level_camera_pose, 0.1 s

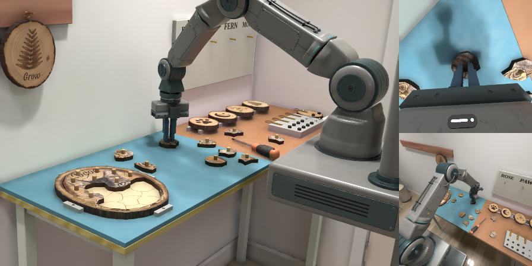R -67 524 1583, 0 100 0, 91 0 40, 9. Base. Camera 1331, 2 30 95, 100 -6 0
R483631646500600500591500540009 B500500500

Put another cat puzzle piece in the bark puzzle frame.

R483625645500600500591500542000
